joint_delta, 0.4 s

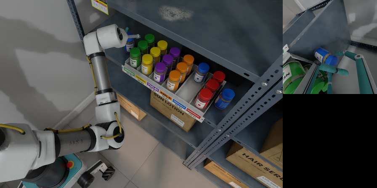R joints 40 15 -42 106 23 -77 36, 716 23 883, 62 37 -69, 71 12 69, 83, tips 0 54 154, 25 14 199, -53 30 199. Torso joints 316. Base. Camera 182 -520 1573, 40 33 -85, 63 -77 0

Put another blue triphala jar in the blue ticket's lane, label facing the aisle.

R497499499496498506499501t500500500i500500500m499500500 B500500500
